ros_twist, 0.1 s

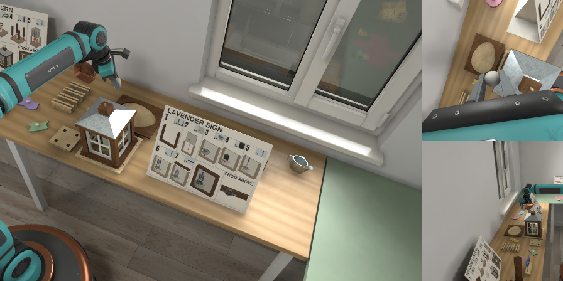R 651 -160 1052, 23 -24 -94, -85 -51 -8, 29. Base. Camera -251 -643 1953, 65 7 -76, 27 -95 15

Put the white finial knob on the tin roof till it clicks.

twist: {linear: {x: -0.195, y: 0.007, z: 0.090}, angular: {x: 0.00, y: -0.01, z: -0.15}}
gripper: {position: 0.000}
cmd_vel: {linear: {x: 0.000, y: 0.000}, angular: {z: 0.00}}
